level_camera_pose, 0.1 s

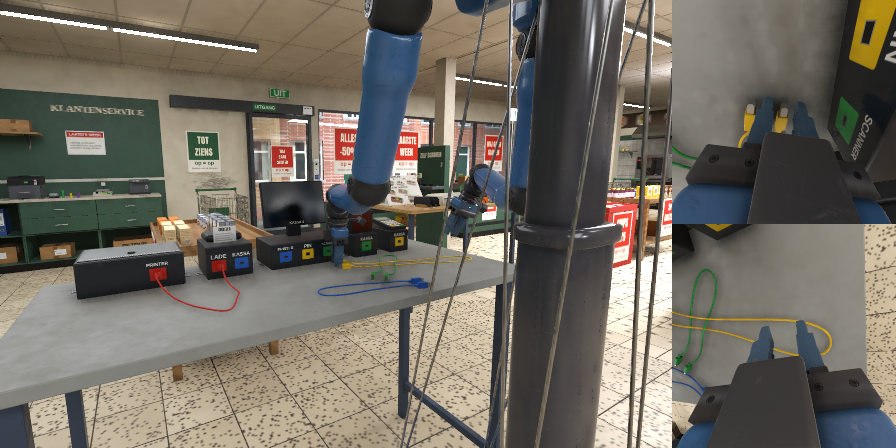R 412 224 1282, -38 91 18, 84 26 47, 32. L 0 302 1181, -3 99 10, -23 -10 97, 28. Base. Camera 320, 0 15 99, 100 1 0
R603556571462591518584526547032 L500576545497599510477490597028 B500500500

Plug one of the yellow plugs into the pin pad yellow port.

R603556570 L500576545497599510477490597000
